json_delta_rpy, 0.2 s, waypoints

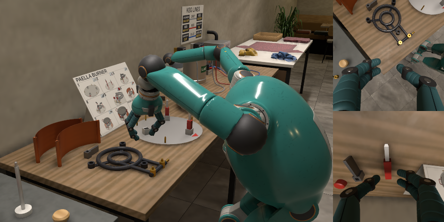R 587 -553 64, 35 -2 -94, 6 100 0, 36, tips 0 -27 146, 12 26 147, -12 26 147. L 386 359 235, 19 -30 -94, -84 -55 0, 34, tips 0 26 146, 12 -25 146, -12 -25 147. Base. Camera 116 1253 650, 20 -92 -34, -97 -22 1

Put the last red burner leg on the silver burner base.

{"right": {"position": {"x": 0.0, "y": -1.8, "z": -14.5}, "thumb": {"thumb_x": 0.0, "thumb_y": 0.0, "thumb_z": 0.4}, "index": {"index_x": 0.0, "index_y": 0.3, "index_z": -0.3}, "middle": {"middle_x": 0.0, "middle_y": 0.1, "middle_z": 0.0}}, "left": {"thumb": {"thumb_x": 0.0, "thumb_y": 0.1, "thumb_z": 0.0}, "index": {"index_x": 0.0, "index_y": -0.1, "index_z": -0.1}, "middle": {"middle_x": 0.0, "middle_y": -0.1, "middle_z": 0.1}}}
